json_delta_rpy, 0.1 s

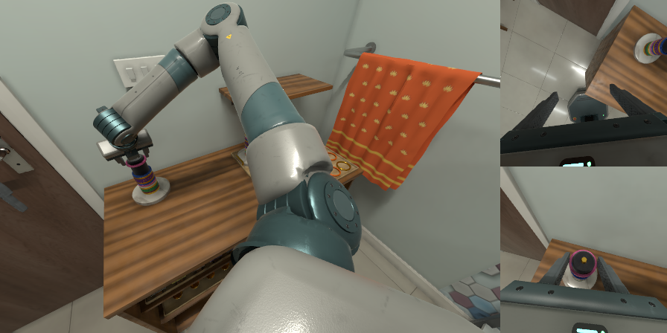R 684 -387 188, 57 -30 -77, -47 -88 0, 68. L 602 -27 306, 0 0 -100, 0 -100 0, 128. Base. Head -66 41. Camera 90 -79 604, 30 -69 -66, -92 -40 0

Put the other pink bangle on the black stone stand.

{"right": {"position": {"x": 0.2, "y": -0.5, "z": -8.5}, "grip": 0.47}}
